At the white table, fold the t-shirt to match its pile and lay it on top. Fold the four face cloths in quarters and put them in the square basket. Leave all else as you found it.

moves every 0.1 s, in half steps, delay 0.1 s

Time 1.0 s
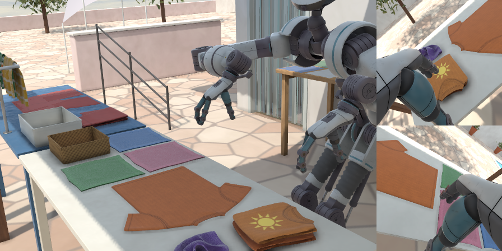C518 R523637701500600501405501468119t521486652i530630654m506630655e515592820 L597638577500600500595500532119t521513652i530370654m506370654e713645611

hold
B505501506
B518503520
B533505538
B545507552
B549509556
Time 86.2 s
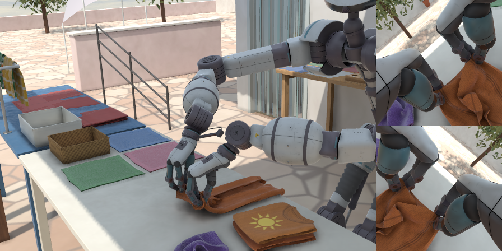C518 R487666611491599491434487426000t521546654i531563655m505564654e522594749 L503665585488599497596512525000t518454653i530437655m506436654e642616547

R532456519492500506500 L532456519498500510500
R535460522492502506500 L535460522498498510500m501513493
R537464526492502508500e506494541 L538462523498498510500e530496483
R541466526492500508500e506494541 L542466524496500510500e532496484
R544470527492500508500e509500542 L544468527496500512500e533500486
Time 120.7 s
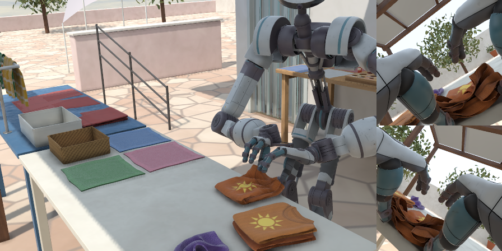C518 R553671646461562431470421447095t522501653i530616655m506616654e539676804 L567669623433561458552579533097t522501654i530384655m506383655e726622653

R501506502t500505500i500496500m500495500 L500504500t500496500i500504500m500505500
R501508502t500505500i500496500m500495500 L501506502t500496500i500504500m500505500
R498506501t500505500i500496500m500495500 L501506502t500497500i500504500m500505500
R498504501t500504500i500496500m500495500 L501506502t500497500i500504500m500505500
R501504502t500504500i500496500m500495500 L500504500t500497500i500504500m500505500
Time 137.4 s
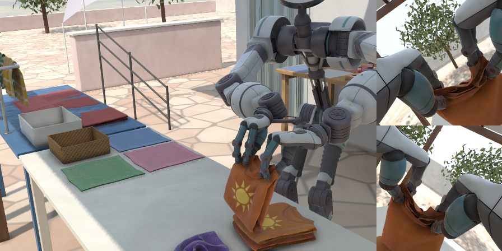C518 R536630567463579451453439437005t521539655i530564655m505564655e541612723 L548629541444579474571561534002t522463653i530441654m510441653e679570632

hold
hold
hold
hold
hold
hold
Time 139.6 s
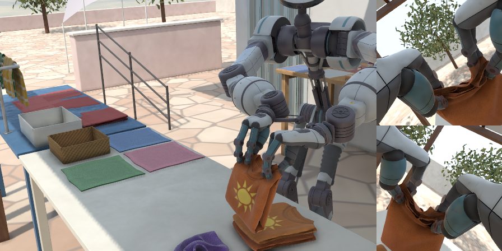C518 R536627561463579451453439437005t521539655i530564655m505564655e544601718 L549626535444579474571562533002t522463653i530441654m510441653e674568632

hold
hold
hold
hold
R501510502e497498499 L501510502
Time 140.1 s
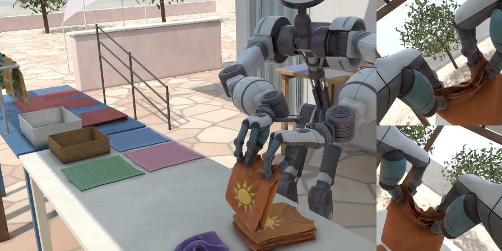C518 R537627561463579451453439437005t521539655i530564655m505564655e544601718 L549626535444579474571562533002t522463653i530441654m510441653e674568632

R503518503e496500502 L503518503
R504524505498500501500e496508502 L504526505498500501500
R506524504e498512505 L505524507
R508528508498500501500e498516505 L509530507499500503500
R510528509498500501500 L512526508500500504500
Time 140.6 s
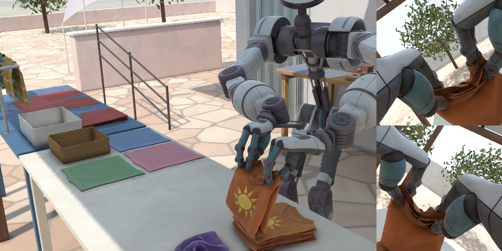C518 R538634562462578450453437438005t521539655i530564655m505564655e543603719 L550632536443578473571563533002t522463653i530441654m510441653e677573632

R514530512497500503500 L515530511498500505500
R519530514497500503500 L517530515498500505500
R522532517497500503500 L521532515498500505500
R524528516495500504500 L524528516497500508500
R525530518495502504500 L527530517497500508500
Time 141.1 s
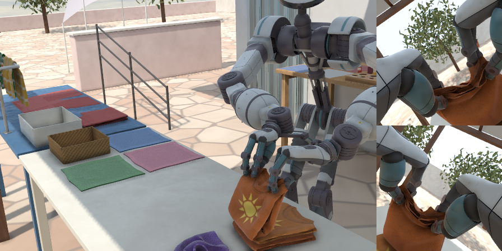C518 R543642566460574447456433440005t521539655i530564655m505564655e543610722 L556641541439574471567567532002t522463653i530441654m510441653e686584633

R527532517494502502500e501522508 L527532517498502505500
R528532514494500502500 L528532514498502505500
R526532515497500503500 L527532517498500505500
R526534515497500503500 L528532514498500505500
R527530513495500504500 L526530515498500505500
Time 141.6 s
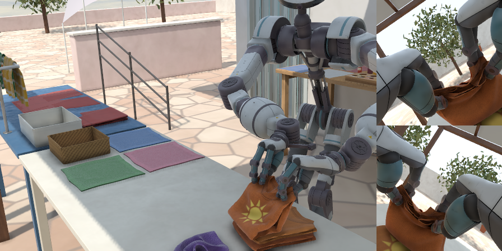C518 R550650570458571444457429443005t521539655i530564655m505565655e544617724 L562649544436571470564570530002t522463653i530441654m510441653e696595635

R525532513497500503500 L527532513498500505500
R525530513497500503500e506516504 L523532514498502505500
R525528513496500502500 L523530514498500505500
R525530513496500502500 L523528514498500505500
R522528512497500503500 L522526512498500505500
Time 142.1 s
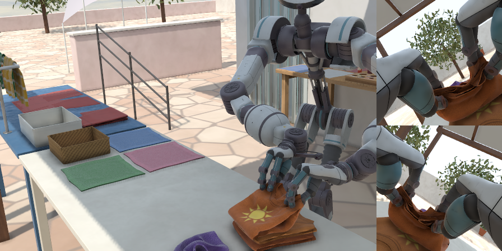C518 R557659574456567441459426446005t521539655i530564655m505565655e546623725 L570657548433567468561574528002t522463653i530441654m510441653e703604639

R520524511497500503500 L520524511498500505500
R517524510 L519526509
R516522508496500502500 L518522508499500503500
R516518506 L516518508499500503500
R514516507499500503500 L514516507499500503500
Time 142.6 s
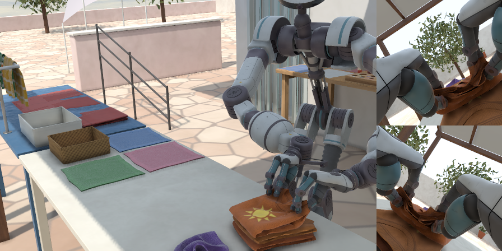C518 R562664577454565439461424448005t521539655i530564655m505565655e548628727 L574663551431565467559576528002t522463653i530441654m510441653e708609641

R506510504 L506508504
R501504502 L501504502
hold
hold
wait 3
R500506500498500501500e501496497 L503504501
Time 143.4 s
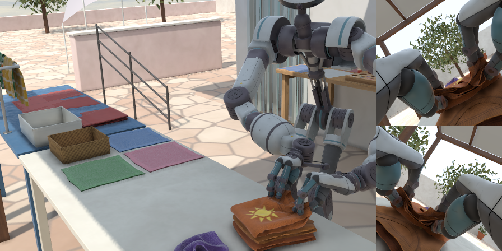C518 R563665577454564439462424448005t521539655i530564655m505565655e549628727 L575664551431564467558576527002t522463653i530441654m510441653e708610642

R503510501 L505510502499500503500e500518504
R505514502496500502500 L505516502498500505500
R508516503 L506520504
R508516503498500501500 L507514501499500503500
R505510502498500501500 L505510502
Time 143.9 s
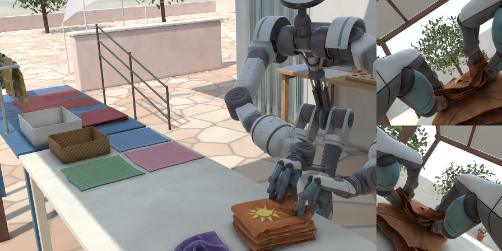C518 R564668577453563438462422450005t521539655i530564655m505565655e551630727 L576667552429563467557578527002t522463653i530441654m510441653e709614644

R503506501499500503500 L501508502
hold
Rm502486493 L500506500500500500500
hold
hold
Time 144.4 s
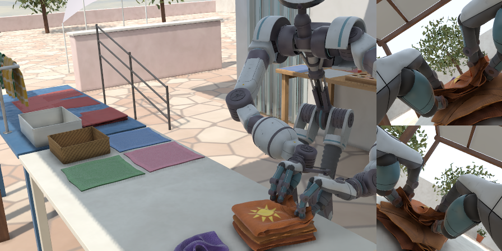C518 R564669578453562437463421451005t521539655i530564655m506565655e551630727 L577668552429562466556579526002t523463653i530441654m510441653e709615644

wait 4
Lt503465487
Rt503534487i498481492m500492495 L498502501t502471490i498514493m496504496
R499498498t501511495i499503499m499508498 L498500501t500490497i500491501m497490500
Rt501491498i502521499m500517499 L499498498t500508500i502477501m498479501
R500496500t502486499i503522500m500522500 L499496498t500513501i503476501m499474502
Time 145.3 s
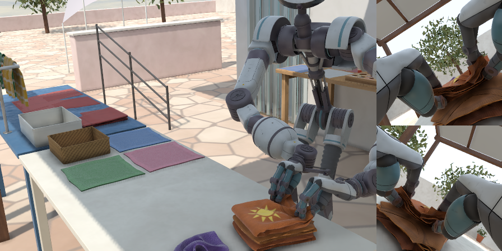C518 R564669578453562437463421450020t521537653i529577655m506578654e551630727 L577667552429562466556579526018t522464652i529425655m507426654e709615644

Rt501483500i503521498m500519500 L500496500t500515501i502478499m499478501
R500496500t500492500i501509499m500509500 Li501490499m499489500
R501498502i501502499m500501500 L503502501t500509501i501497500
R509500505t499497501i500498501 L511502506
R519502509498500501500 L520502511499500503500t500507501
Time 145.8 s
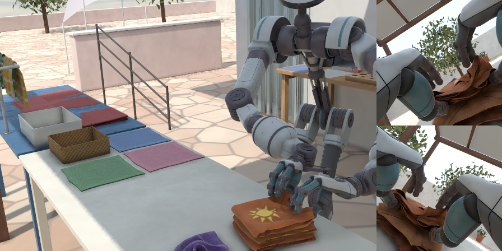C518 R565668578453562437463421451043t521526653i530590655m506589654e551630727 L578666552429561466556579526042t522473653i530411655m506410654e710615644

R528500514 L528504516
R532502519498500501500e502506504 L532504519
R533502521t500499500e502506504 L534504520
R533502523e502510504 L535504522t499506501
R537502526t500500501e500512504 L538504528t499505501
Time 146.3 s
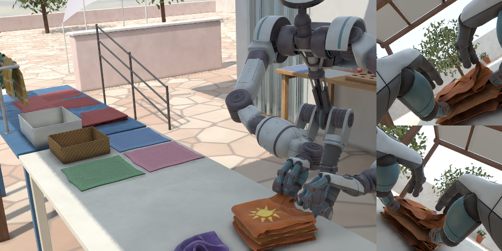C518 R574668584452561436464420452043t521526653i530589655m506589654e551632728 L586666558428560466555580526043t521474653i530411655m506410654e720614647

R536500528e498510505 L540504529
R536494530t500501500 L539498531t500501500m500501500
R534490534 L537492537500498500500t501496500
R530488535502498499500 L531486539
R524484536504496498500e478500514 L527484539501498497500
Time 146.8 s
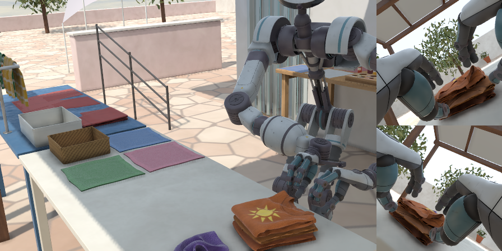C518 R584666593453561436464421451042t521526653i530589655m506589654e549636731 L596665567429561465555579527043t521474654i530411655m506411654e733612653

R516480534504496498500e473496513 L519480535503496497500t500499499
R509480533504496498500e471496514 L515480535503496497500
R505480533503496497500e469498515 L508480536501496497500
R500476532503496497500e468494516 L505474533501496497500
R498476531505496496500 L500476532503496497500
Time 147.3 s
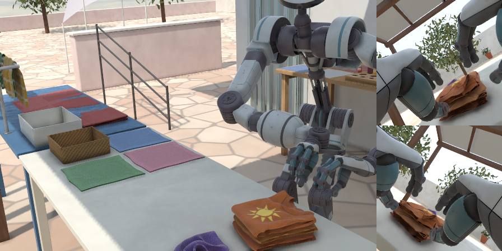C518 R586661602457564436464423447042t521526653i530589655m506589654e541634736 L599660576432564464556577530042t521474653i530411655m506411654e743610658

R493474529506498498500 L497472529502496495500e521498515
R493476525504498498500 L496478528502498495500e516502513
R493480520504498498500 L496480521503498497500e514504512
R496490510 L497490514
L498496505
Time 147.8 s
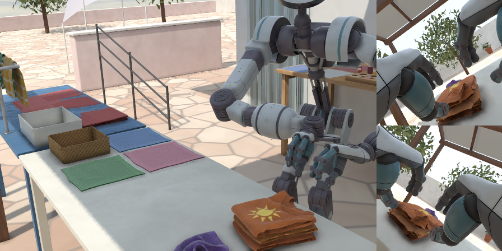C518 R584655608460567438464426444042t521526653i530589655m506589654e534633739 L599654583435567464559574533042t521474653i530411655m506411654e747611661

R500500500500500500500
R500500500
hold
R496500506 L496498500499502498500
R492498512502500499500 L490496498501502497500
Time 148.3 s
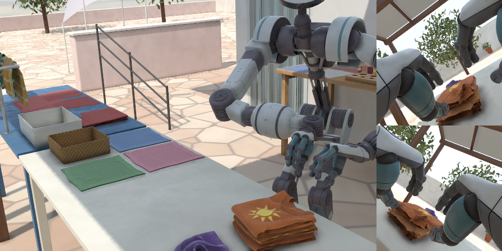C518 R584655609460567438464426444042t521526653i530589655m506589654e534633739 L598654583435567464559574532042t521474653i530411655m506411654e747611661

R486498519504502498500 L485494495504504494500
R484496524505502496500 L481494497505506491500
R478496531505502496500e474496520 L476492495504508490500e480518493
R474494537505502496500e467494525 L472492494506510489500e472534496
R470492543507504495500e466496527 L469494493507510486500e466532490
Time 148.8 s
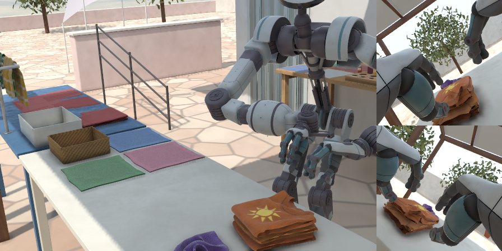C518 R579654616461570441461429442042t521526653i530589655m506589654e527632745 L593652582439574471567568531042t521474653i530411655m506411654e742615659

R464492548508504494500e464498532 L466492490506512484500e459528485
R461490551510504494500e461496536 L463490489508514482500e452520479
R458490554510506494500e462496538 L459492491507514480500
R457490557510506494500e461494542 L458496492506516478500
R454488560512506493500e460494545 L457498490508516477500
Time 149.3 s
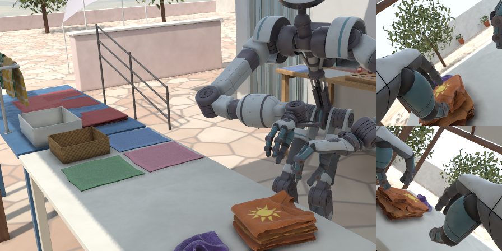C518 R567651632463578450453438437042t521526653i530589655m506589654e517631755 L582651580451586485583551524042t521474653i530411655m506411654e728620653

R452488561514508492500e460492545 L452500490507518475500
R448488563513508490500e461492547 L448504489506520472500
R446484562513508490500e460490549 L445506488505522470500
R444486563513510490500e462488548 L446512490505522470500
R443486561512510488500e464486550 L451514492503520471500
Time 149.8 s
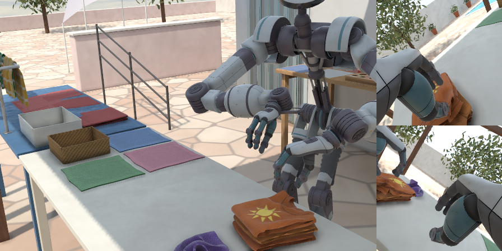C518 R555648649467586461444449434042t521526653i530589655m506589654e506629768 L570653578471596497595529510042t521474653i530411655m506411654e702619644

R443486561512510488500e466486553 L460514493502516473500
R444488563511510491500e467488555 L471514497500508478500
R445488560511508491500e467488555 L480514500499504483500
R446490557510508492500e469488556 L489518500501502487500
R445490555510508492500e473484555 L493518499500500489500
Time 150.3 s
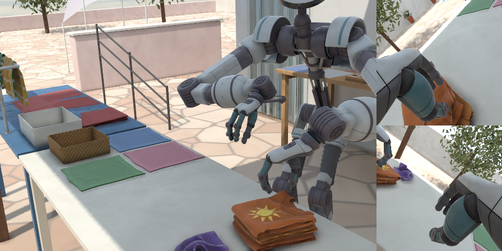C518 R539645666473592472435461435042t521526653i530589655m506589654e497626784 L564658578490599500599510502042t521474653i530411655m506411654e686615640

R448492552508508492500e475484554 L494518500498498490500
R449492549507508495500e477486553 L494522500499500492500
R453494548507508495500e480486550 L496522502500500494500
R456494544506506493500 L498522501500500496500
R462494540506504493500 L500522500
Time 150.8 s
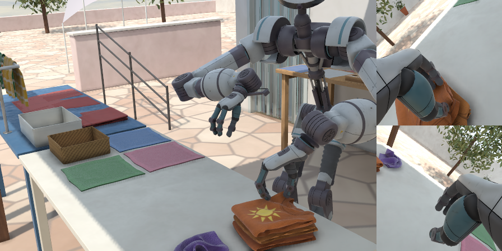C518 R526644680477595479428469437042t521526653i530589655m506589654e490622799 L563664578497600500600503502042t521474653i530411655m506411654e682615640

R467494535505504496500 L500524500499500498500
R471496529504504498500 L500522500
R475496523503504497500e490486528 L500520500
R482498518 L500516500
R488498512 L501512502501500497500t500499501
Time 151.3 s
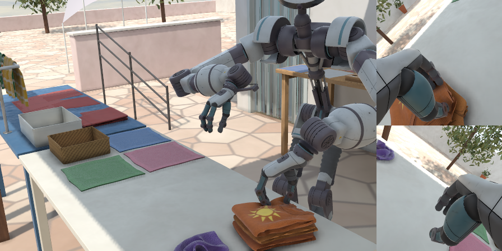C518 R519642688480596483425474439042t521526653i530589655m506589654e488619808 L563669578498600499600502502042t521474653i530411655m506411654e681617640

R494500507502500499500
L500508500500500500500m500499501
hold
Li499500500
Lt501500500
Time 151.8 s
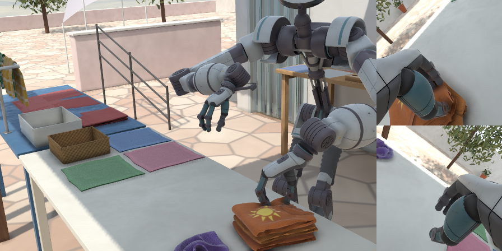C518 R518642689480597483425474439042t521526653i530589655m506589654e487619809 L563669578498600499600502502042t521473654i529411655m506411654e681617640

Lm500499500
R498502496 Li500500499
Lm500498500
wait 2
R497500499
Li500501501m500499501
hold
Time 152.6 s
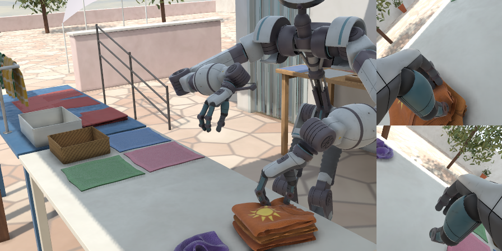C518 R518642688480597483425474439042t521526653i530589655m506589654e487619809 L563669578498600499600502502042t521473653i530411655m506411654e681617640

Lt502501499
Li501501500
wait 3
Lt501500501
Lm500498501
hold
Li499500500
Lt501500501
hold
hold
Lt501500500i500500499
hold
hold
L500496500
L500484500501500502500
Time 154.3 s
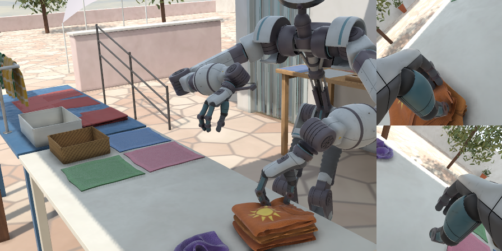C518 R518642688480597483425474439042t521526653i530589655m506589654e487619809 L563669578498600499600502502042t521473654i530411654m506411655e681617640

L501470502502500504500i500501501
L502458504500500506500i500500501
L498450505500500506500t499500499m500501499
L494450511501502508500t499500500
L484448520500506511500
